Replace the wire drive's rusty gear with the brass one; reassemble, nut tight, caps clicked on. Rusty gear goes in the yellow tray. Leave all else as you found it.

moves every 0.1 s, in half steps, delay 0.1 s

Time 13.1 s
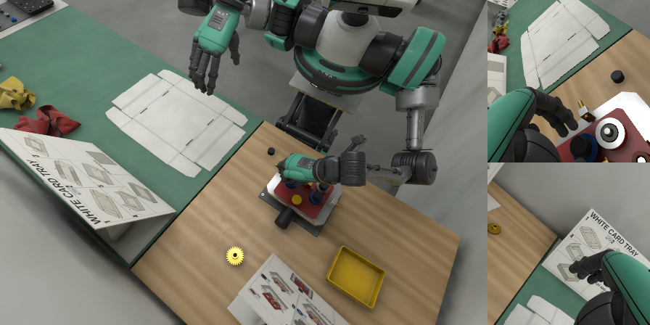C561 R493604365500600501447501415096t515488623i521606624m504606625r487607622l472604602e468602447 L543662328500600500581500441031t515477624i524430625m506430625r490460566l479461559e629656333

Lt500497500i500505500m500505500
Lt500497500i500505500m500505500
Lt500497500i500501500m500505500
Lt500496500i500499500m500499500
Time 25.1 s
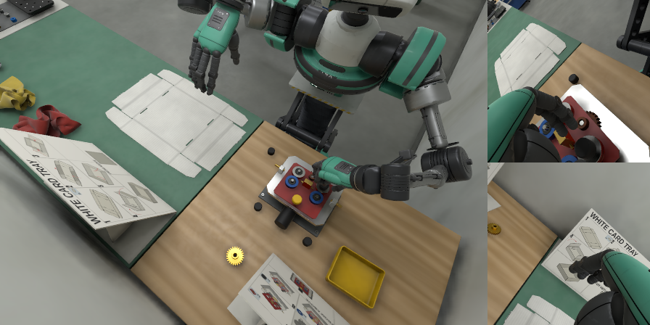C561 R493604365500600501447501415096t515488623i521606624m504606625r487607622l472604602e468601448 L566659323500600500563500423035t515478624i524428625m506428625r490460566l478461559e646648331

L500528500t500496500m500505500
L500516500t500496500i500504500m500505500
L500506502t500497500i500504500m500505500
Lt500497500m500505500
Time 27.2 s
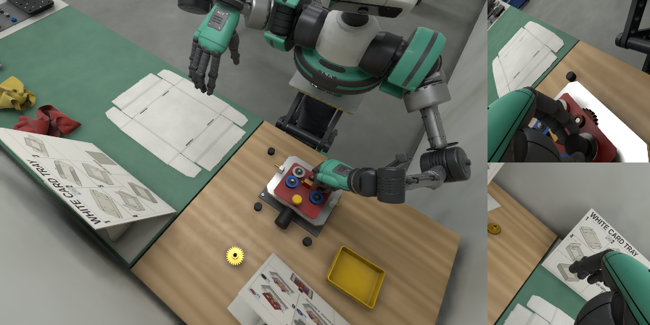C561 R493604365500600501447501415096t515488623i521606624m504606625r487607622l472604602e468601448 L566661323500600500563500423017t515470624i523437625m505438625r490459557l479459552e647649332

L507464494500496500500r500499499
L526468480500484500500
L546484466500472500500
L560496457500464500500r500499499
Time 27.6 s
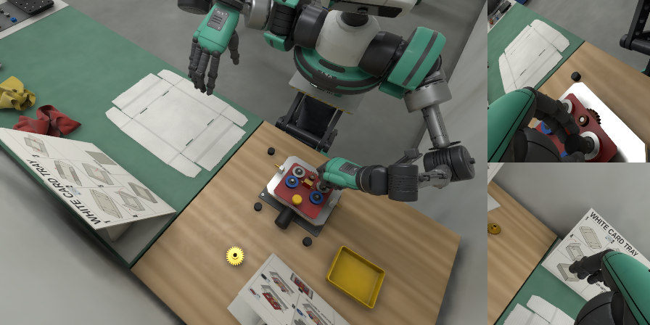C561 R492604365500600501447501415096t515488623i521606624m504606625r487607622l472604602e468601448 L569656321500600500569500427017t515470624i523437625m505438625r490458556l478458551e648647331

L564500454500460500500
L564500454500460500500
L562500454500460498500
L556506457500460498500
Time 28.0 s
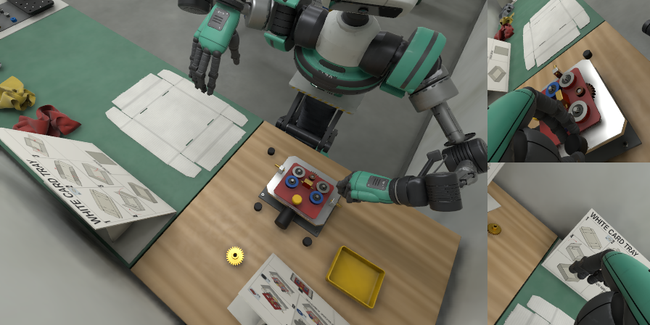C561 R493604365500600501447501415096t515488623i521606624m504606625r487607622l472604602e468601448 L582656312499600500586501449017t515470624i523437625m505438625r490457556l478458551e662645336

L551518463500462498500
L546542468500472500500e558480533
L537568474498482500500t501474490
L523592483
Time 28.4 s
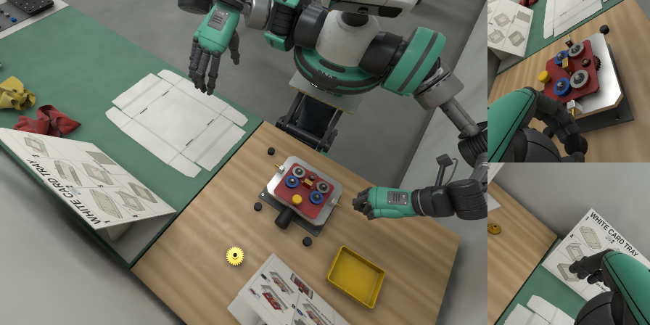C561 R493604365500600501447501415096t515488623i521606624m504606625r487607622l472604602e468601448 L592661304500600501595500470017t515470624i523437625m505438625r490457556l478458551e674641342

L509604494
L502596500500500500500
L500578502t501480494i499510497m500510496
L500554502t500493498i500503499m500504499
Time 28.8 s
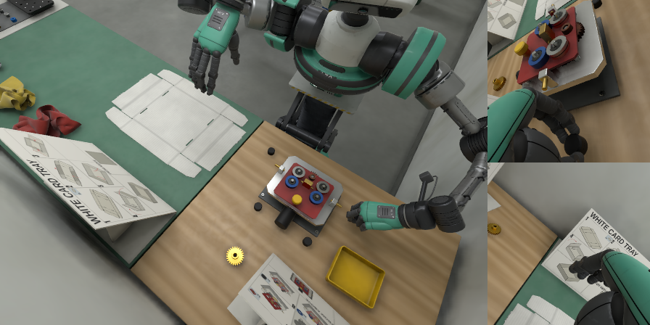C561 R493604365500600501447501415096t515488623i521606624m504606625r487607622l472604602e468601448 L594681303500600500596500472017t515470624i523437625m505438625r490457556l478458551e679643346

L500534502t500501500i500499500m500499500
L500516500t500501500i500498500m500499500
L500504500t500501500i499498500m500498500
Lt500501500i500498500m500498500
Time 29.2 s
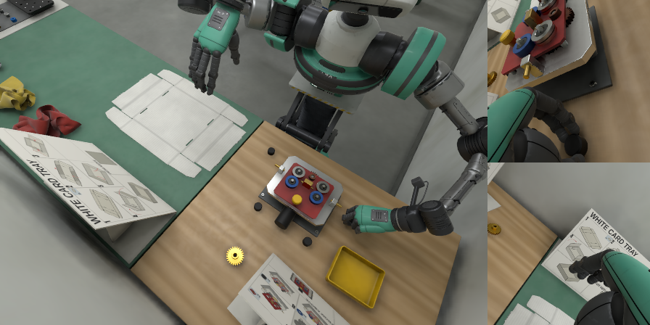C561 R493604365500600501447501415096t515488623i521606624m504606625r487607622l472604602e468601448 L594687303500600500596500472022t515472624i524435625m505436625r490457556l478458551e679645347

Lt500505500i500495500m500493500r500501502l500501501
Lt500506500i500494500m500493500r500503503
L500492500m501495500r500502506l500502505
L500474500i500498500r500501504l500501504
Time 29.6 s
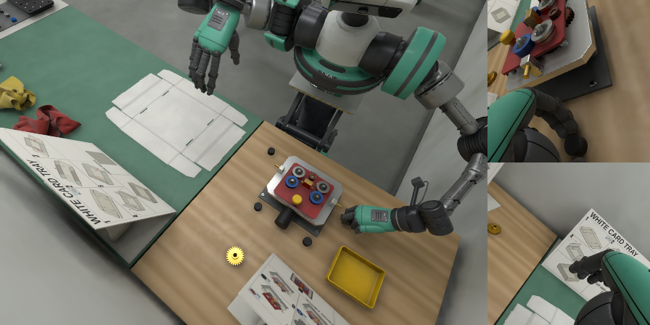C561 R493604365500600501447501415096t515488623i521606624m504606625r487607622l472604602e468601448 L594687303500600500596500472033t515477624i523429625m505429626r490460558l478459552e679645347

L500446500r500500503
L500418500r500499504l501501503
L496400501l501501503
L490390502
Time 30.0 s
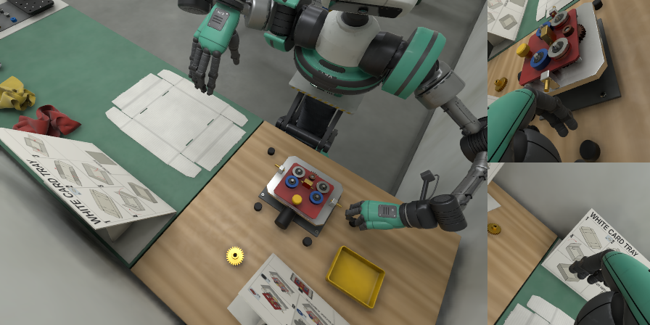C561 R493604365500600501447501415096t515488623i521606624m504606625r487607622l472604602e468601447 L594675303500600500596500472035t515478624i523428625m506429626r490460563l478461557e679642346

L473398510t500504500i500495500m500495500r500500502l500500502e469490472
L445422520t500506500i500494500m500494500
L418450530
L402476537
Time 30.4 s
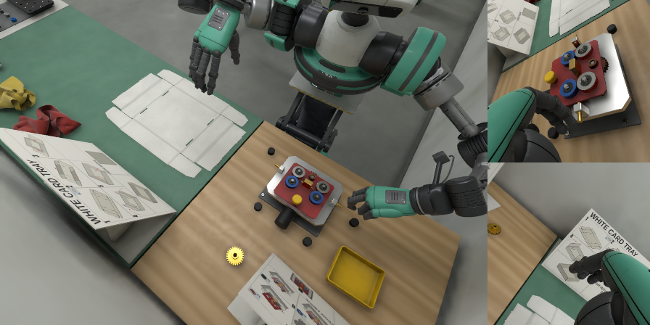C561 R493604365500600501447501415096t515488623i521606624m504606625r487607622l472604602e468601448 L586657305500600500596500472044t514482624i523424625m506424626r490459566l478461559e673641341

L396492540m500499500
L396500540
L411504533
L441516523
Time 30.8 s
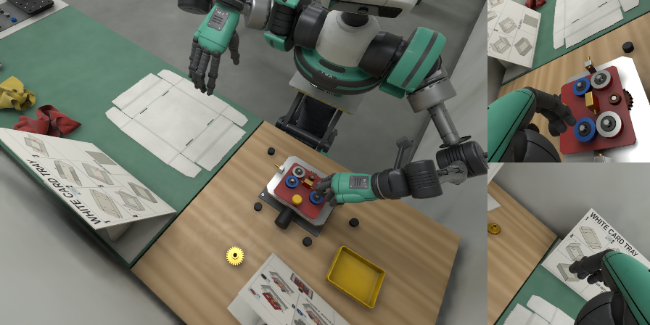C561 R493604365500600501447501415096t515488623i521606624m504606625r487607622l472604602e468601447 L566655313501600500596499472047t514484624i523422625m506422626r490459566l478461559e657646334

L472522512
L491516506
hold
hold
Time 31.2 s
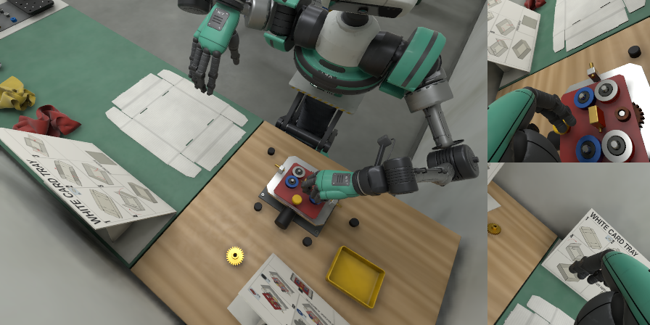C561 R493604365500600501447501415096t515488623i521606624m504606625r487607622l472604602e468601448 L560658315500600500596500472047t514484624i523422625m506422626r490459566l478461559e651648333

hold
L500512500
L502526502
L502532502
L502528502
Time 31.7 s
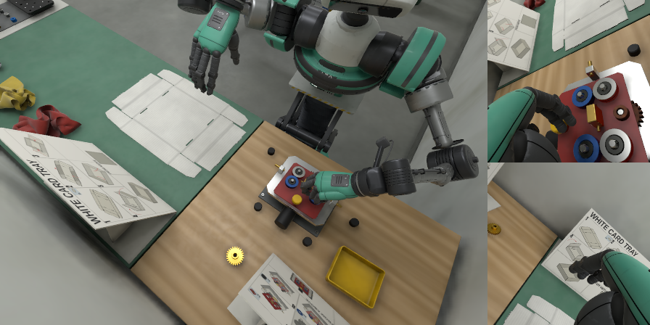C561 R493604365500600501447501415096t515488623i521606624m504606625r487607622l472604602e468601448 L560661315500600500596500472047t514484624i523422625m506422626r490459566l478461559e652649333

L500518500500502500500
L500506500
hold
hold
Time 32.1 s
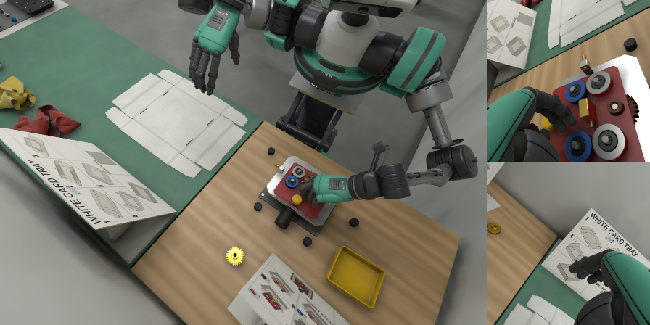C561 R493604365500600501447501415096t515488623i521606624m504606625r487607622l472604602e468601448 L560665315500600500596500471047t514484624i523422625m506422626r490459566l478461559e653650334

hold
L500500500
L500504500
L500506500
L500508500
L500508500
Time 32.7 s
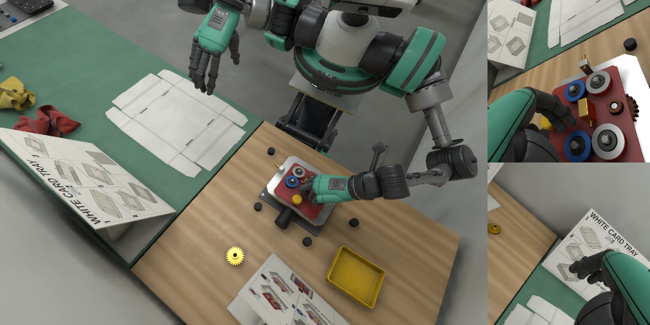C561 R493604365500600501447501415096t515488623i521606624m504606625r487607622l472604602e468601448 L560665315500600500596500471047t514484624i523422625m506422626r490459566l478461559e653650334

L500510500
L502508502
L502508502
L500508500
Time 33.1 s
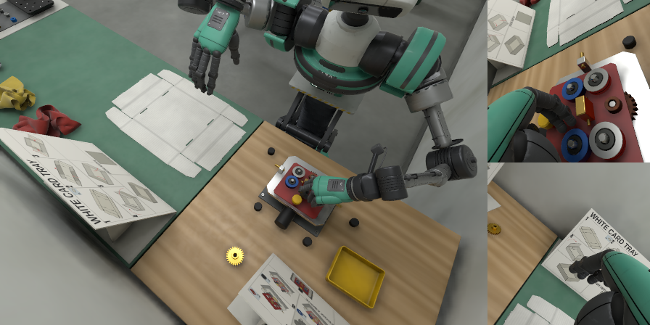C561 R493604365500600501447501415096t515488623i521606624m504606625r487607622l472604602e468601448 L560667316500600500596500471047t514484624i523422625m506422625r490459566l478461559e654651335

hold
hold
hold
L500498500t501495500i500505500m500505500
hold
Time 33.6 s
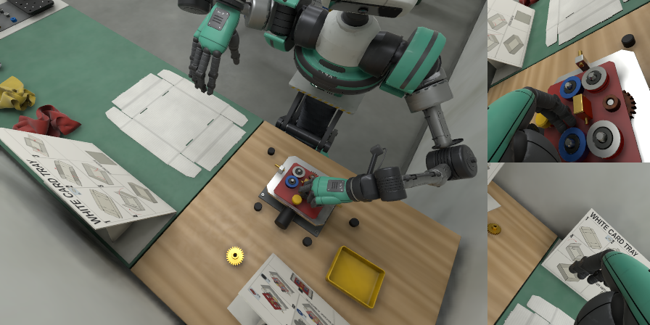C561 R493604365500600501447501415096t515488623i521606624m504606625r487607622l472604602e468601448 L560668316500600500596500471047t514484624i523422625m506423625r490459566l478461559e654651335

Li500505500m500505500
L500498500t500496500i500505500m500505500
Li500505500m500505500
Lt500501500i501500500m500501500
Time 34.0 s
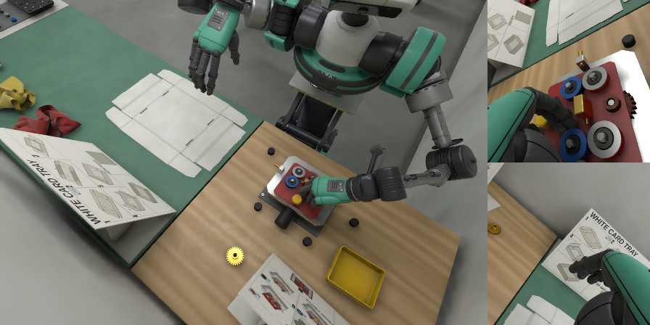C561 R493604365500600501447501415096t515488623i521606624m504606625r487607622l472604602e468601448 L560668316500600500596500471035t515479624i524429626m506429626r490459566l478461559e654651335

Lt500496500i500501500m500502499r500500499
Lt501492499i499503499m500504498r500500497l501499498
Lt501489498i499506499m500506498
Lr500500497l501500497
Lt500489498i500507499m500507498r500500497l500500498
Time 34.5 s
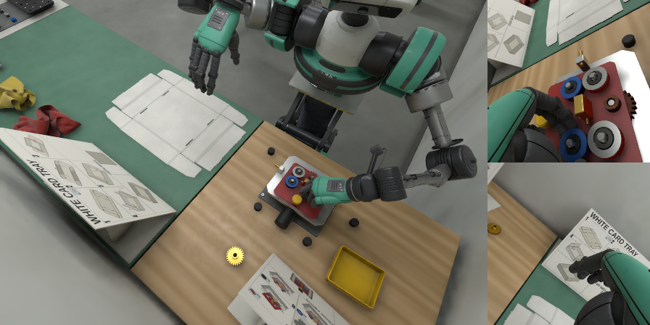C561 R493604365500600501447501415096t515488623i521606624m504606625r487607622l472604602e468601448 L560668315500600500596500471034t515478624i524429625m507429625r490459563l479460558e654651335

L500488500l500500498
L500468500r500500497l500500498
L510450492l501499498
L530438475t501489498r500500497l500499498
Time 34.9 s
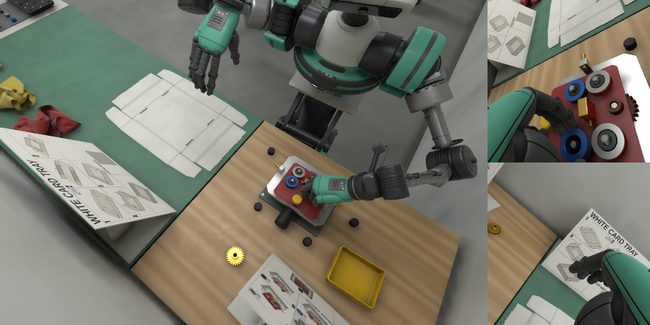C561 R493604365500600501447501415096t515488623i521606624m504606625r487607622l472604602e468601448 L560664315500600500596500471033t515478624i524430626m507430625r490459560l479460555e653650334

L552448456
L571472440500498500500r499499498l500500498
L583496429e543478509
L586508424e541480512
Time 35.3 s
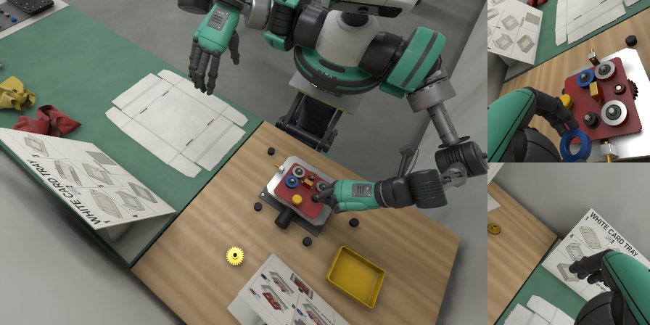C561 R493604365500600501447501415096t515488623i521606624m504606625r487607622l472604602e468601448 L571656306500600500596500472033t515478624i524430626m507430625r490459558l479460553e656646334

L576528435r500499499l500499499
L559560451
L537590470
L517606486
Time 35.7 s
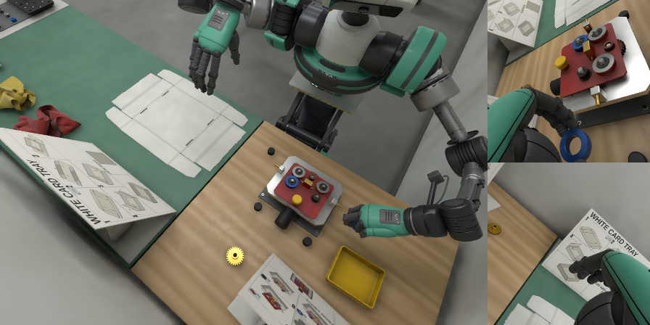C561 R493604365500600501447501415096t515488623i521606624m504606625r487607622l472604602e468601448 L585664294499600500596501472033t516478624i524430626m507430625r490458557l478459551e664644337

L503602497
L500586502
L500564502t500494499i499503499m500503499
L500542502t499500500i500501500m500501500
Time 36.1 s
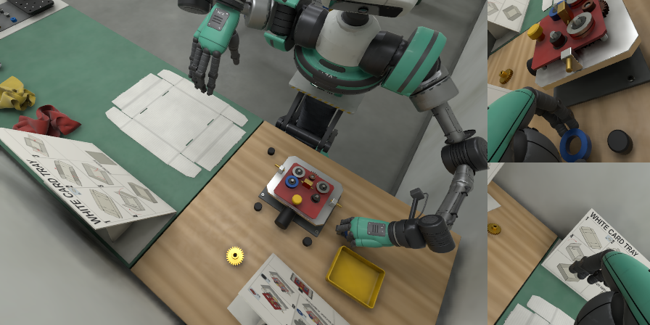C561 R493604365500600501447501415096t515488623i521606624m504606625r487607622l472604602e468601448 L586684293500600500596500472033t516478624i524430626m507430625r490458557l478459551e667649340

L500524500t500501500i500499500m500499500
Lt500501500i500498500m500498500
Lt500502500i500497500m500497500
Lt500503500i500496500m500497500
Lt500506500i500492500m500493500r500502502l500501501
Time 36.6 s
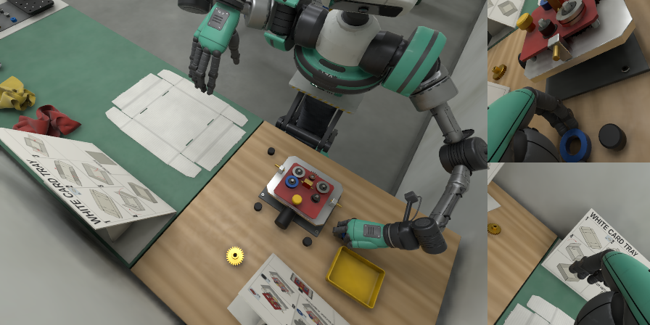C561 R493604365500600501447501415096t515488623i521606624m504606625r487607622l472604602e468601448 L586688293500600500596500472037t515480624i524428625m507428625r490458557l478459551e667651341

L500498502t500506500i500492500m500492500r500502506l501502505
L500484502t500505500i499493500m499493500r500501506
L500462500t500501500m499496500r500500504l500501503
L500430498t500498500i500501500m500501500r500500502l500500502
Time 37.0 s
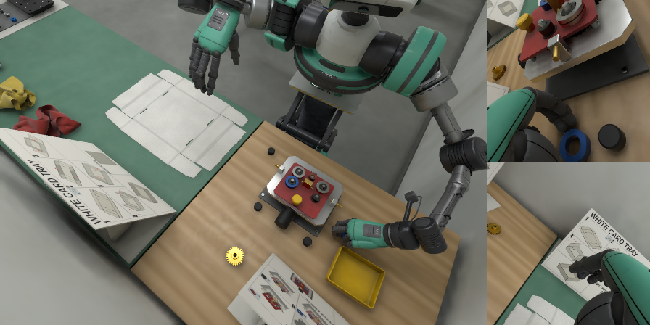C561 R493604365500600501447501415096t515488623i521606624m504606625r487607622l472604602e468601448 L587687293500600500596500472051t515486624i524420625m507420625r490460561l479461555e667651341

L498408500i500503500r500500502l500500502
L497394503m500503500r500500502
L491392506r500500502l500500502e483468477
L472404522500506500500r500500502
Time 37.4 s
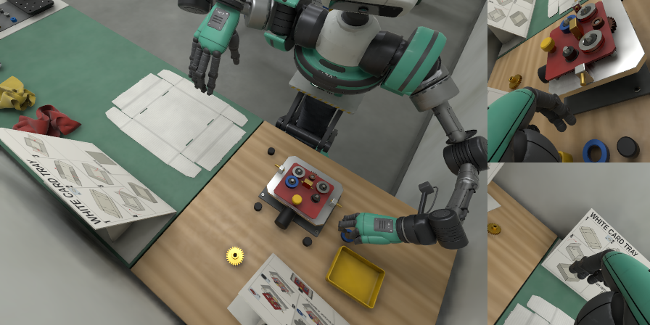C561 R493604365500600501447501415096t515488623i521606624m504606625r487607622l472604602e468601448 L586671293500600500596500472048t515484624i524422625m506421625r490460564l478461558e666647338

L450424541500512500500
L429456558502518500500
L418482566502520500500
L413498570500520500500
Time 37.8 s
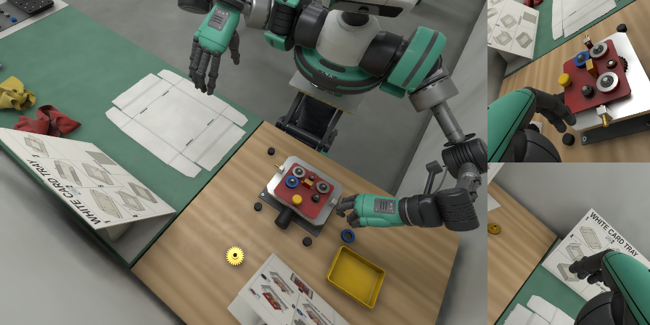C561 R493604365500600501447501415096t515488623i521606624m504606625r487607622l472604602e468601448 L578655300500600500594500465047t515484624i524422625m506422625r490460566l478461559e658644334

L413500572500520500500
L415500571500520500500
L415498571500520502500
L416498569500520502500e433504492
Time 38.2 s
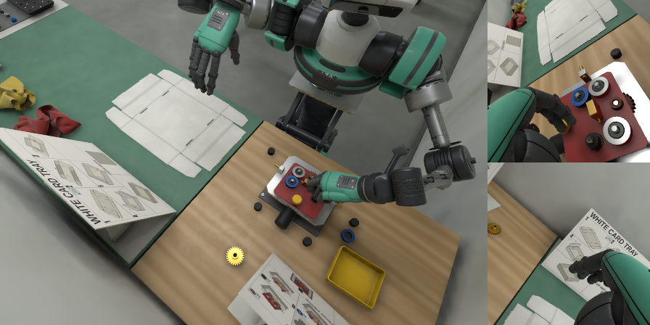C561 R493604365500600501447501415096t515488623i521606624m504606625r487607622l472604602e468601448 L560655314501600500588499452047t515484624i524422625m506422625r490460566l478461559e645646331

L420500566500518502500e433500494
L443512547500514500500
L469522527
L490518510500502502500
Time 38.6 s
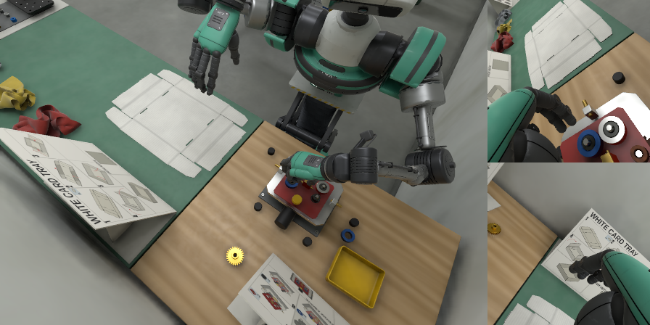C561 R493604365500600501447501415096t515488623i521606624m504606625r487607622l472604602e468601448 L545656327501600500581499441047t515484624i524422625m506422625r490460566l478461559e633647330

hold
hold
L500500500
hold
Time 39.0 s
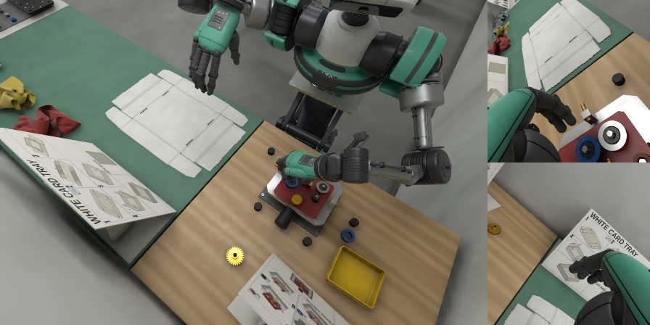C561 R493604365500600501447501415096t515488623i521606624m504606625r487607622l472604602e468601448 L543658328500600500581500441047t515484624i524422625m506422625r490460566l478461559e632648330

L500506500
L500518500
L500530500
L500534500
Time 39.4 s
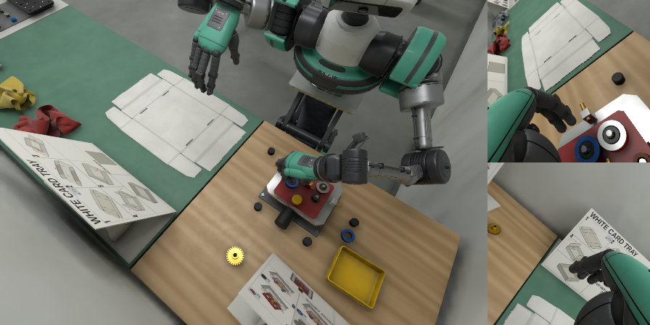C561 R493604365500600501447501415096t515488623i521606624m504606625r487607622l472604602e468601448 L543660328500600500581500441047t515484624i524422625m506422625r490460566l478461559e632649330

L500526500
L502514500
hold
hold
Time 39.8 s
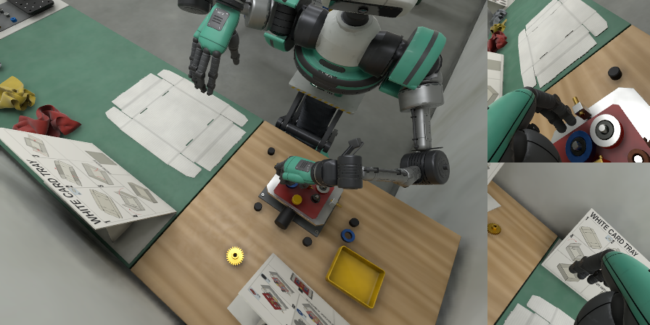C561 R493604365500600501447501415096t515488623i521606624m504606625r487607622l472604602e468601448 L543665328500600500581500441047t515484624i524422625m506422625r490460566l478461559e634651331

hold
L500500500
L500504500
L500508500
L500508500
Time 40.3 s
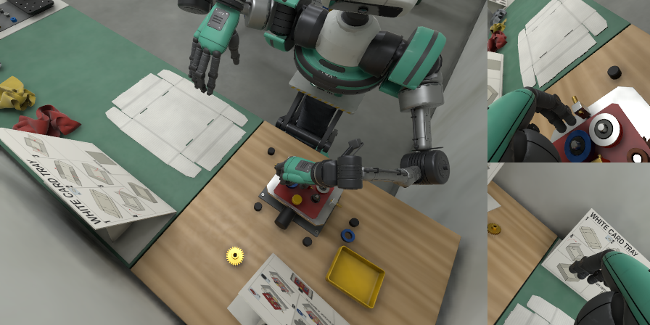C561 R493604365500600501447501415096t515488623i521606624m504606625r487607622l472604602e468601448 L543665328500600500581500441047t515484624i524422625m506422625r490460566l478461559e634652331

L500508500
L500508502
L500508502
L500508500
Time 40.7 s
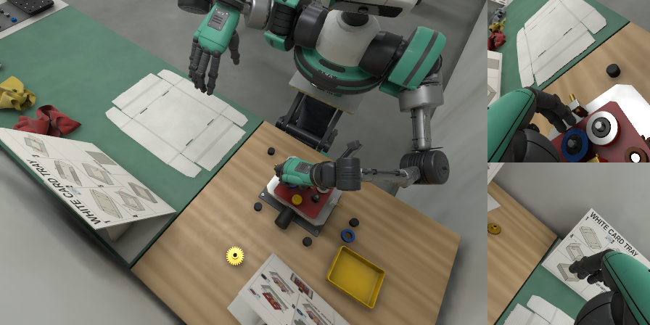C561 R493604365500600501447501415096t515488623i521606624m504606625r487607622l472604602e468601448 L543667328500600500581500441047t515484624i524422625m506422625r490460566l478461559e634652332

L500506500
hold
L500500500
hold
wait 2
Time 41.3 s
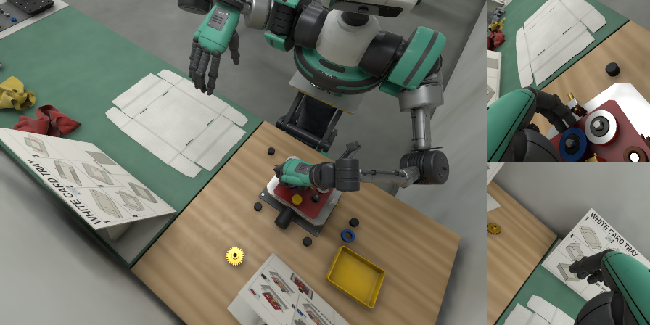C561 R493604365500600501447501415096t515488623i521606624m504606625r487607622l472604602e468601448 L543668328500600500581500441047t515484624i524422625m506422625r490460566l478461559e634653332

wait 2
L500498500t500498500i500502500m501502500
Lt500495500i500505500m500505500
L500496500
Lt500496500i500505500m500505500
Lt500496500i500505500m500505500
Lt500496500i500505500m500505500
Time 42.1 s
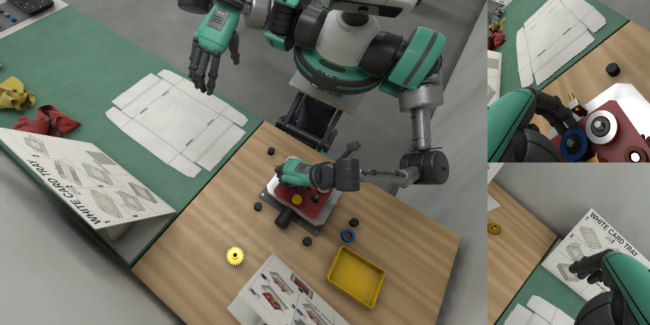C561 R493604365500600501447501415096t515488623i521606624m504606625r487607622l472604602e468601448 L543668328500600500581500441038t515480624i523427625m506427625r490460566l478461559e634653332

Lt500499500i500501500m500501500
Lt500495499i500502499m500501499r500500499
Lt501490498i499504499m500503499r500500497l501500497
Lt501488497i499505499m500505498
Lt501489498r500500497
L500490502t500489498i500507499m500506498r500500497l501499498
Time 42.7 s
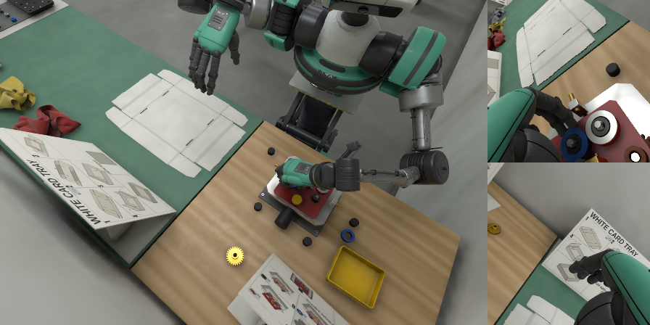C561 R493604365500600501447501415096t515488623i521606624m504606625r487607622l472604602e468601448 L543668328500600500581500441034t515478624i523429625m506429625r490460564l479461557e634653332

L500472500l501499498
L489454504r500500497l500500498
L466444515t501489498r500500497l500500498
L438454527
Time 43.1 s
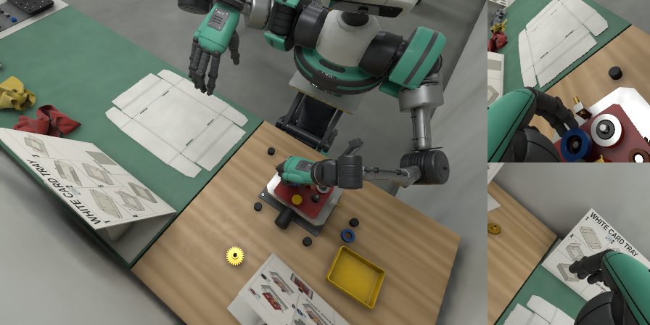C561 R493604365500600501447501415096t515488623i521606624m504606625r487607622l472604602e468601448 L543663328500600500581500441033t515478624i524429625m506430625r490460561l479460555e633651331

L416474536r500499497l500499498
L402496541
L401510544
L414532539t502488498r499499499l500499499
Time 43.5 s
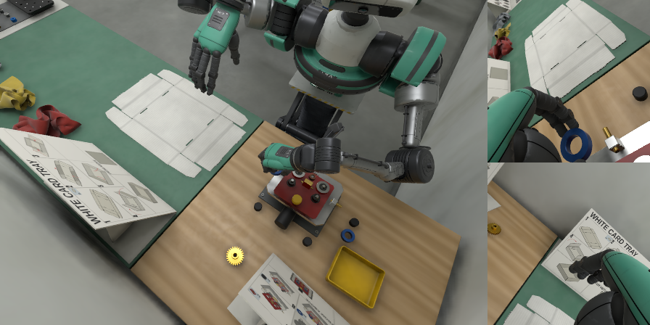C561 R493604365500600501447501415096t515488623i521606624m504606625r487607622l472604602e468601448 L527657334500600500580500441033t515478624i524429626m506430625r490459557l479459552e618647331

L436562528
L463590516
L485604507r500498499
L498600502
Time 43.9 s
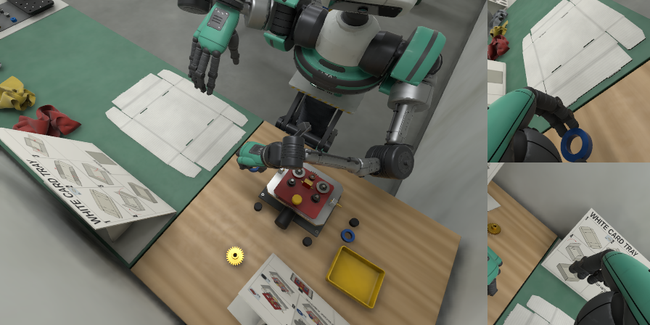C561 R493604365500600501447501415096t515488623i521606624m504606625r487607622l472604602e468601448 L513668340501600500580500441033t516478624i524429626m506430625r490458556l478458551e608650335

L502582502e518530508
L502558502t500494499i499503499m500503499r500501500
L502540500t499500500i500501500m500500501
L500522500t500501500i500499500m500499500
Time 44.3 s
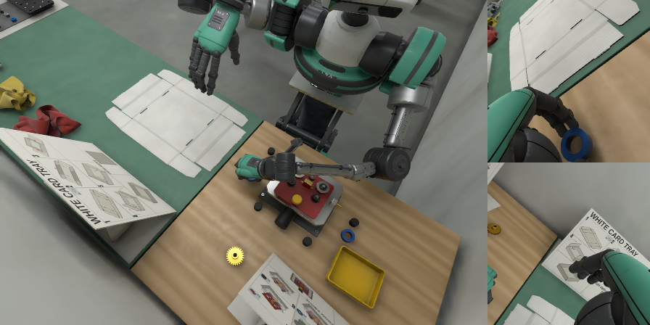C561 R493604365500600501447501415096t515488623i521606624m504606625r487607622l472604602e468601448 L513685341500600500581500441034t516478624i524429626m506430625r490457556l478458551e611657337

L500510500t500501500i500498500m500498500
Lt500502500i500497500m500498499
Lt500503500i500497500m500497500
Lt500506500i500493500m500495500r500502502l500501503
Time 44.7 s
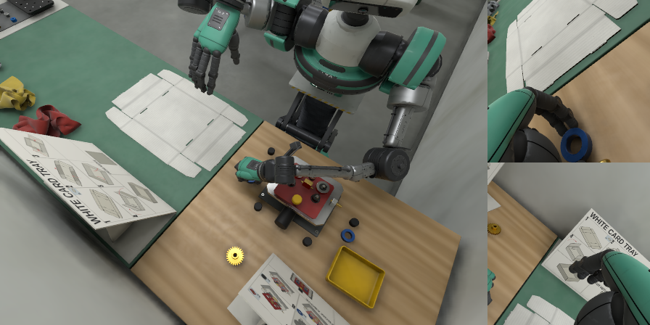C561 R493604365500600501447501415096t515488623i521606624m504606625r487607622l472604602e468601448 L513688341500600500581500441037t515480624i524427625m506428625r490458556l478458551e611658338

L500500500t500506500r500501506
L502484500t500506500i499494500m500497500r500501505l501502506
L500460500t500504500i499496500
L500428500t501500500i499500500m500499500r500500502l500500503
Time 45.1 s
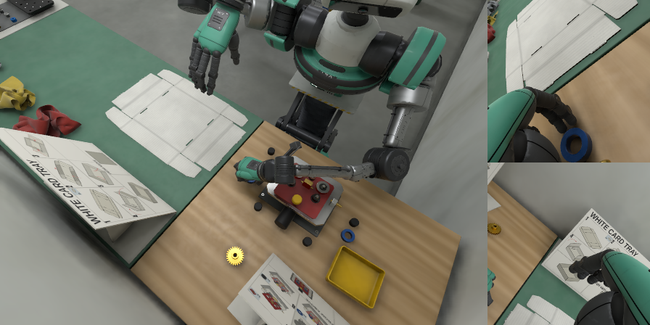C561 R493604365500600501447501415096t515488623i521606624m504606625r487607622l472604602e468601448 L513687341500600500581500441048t515485624i524421625m506423625r490460561l478460555e611658338

L500404500t500498500i500502500r500500502l500500502
L506390501r500500502
L516390499r500500502
L546410494i500501500r500500502l500500501
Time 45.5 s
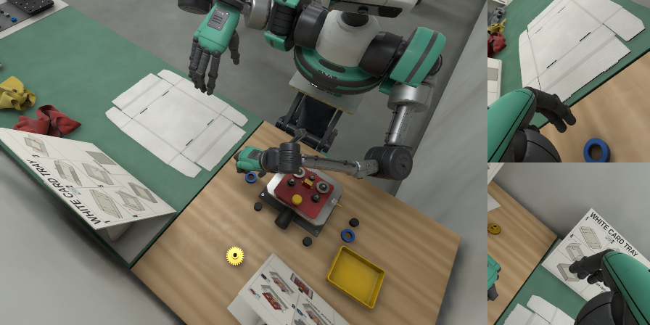C561 R493604365500600501447501415096t515488623i521606624m504606625r487607622l472604602e468601448 L513670341500600500581500441048t515485624i523421625m506422625r490460563l478460558e609651335

L578436490r500500502
L601468487
L611488485
L613498484e601510493
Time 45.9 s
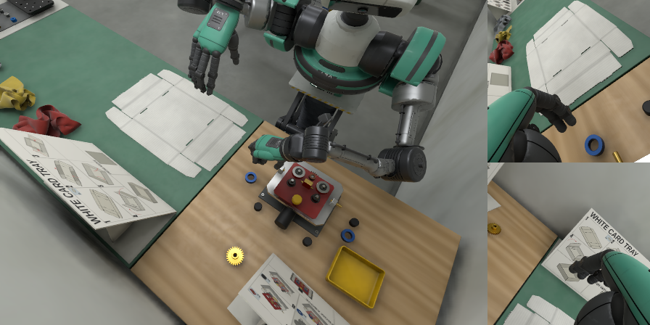C561 R493604365500600501447501415096t515488623i521606624m504606625r487607622l472604602e468601448 L527656339499600500581500441048t515485624i523422625m506422625r490460566l478460559e617648331

L608502487502502498500e598506498
L578512492
L546524494
L518522496
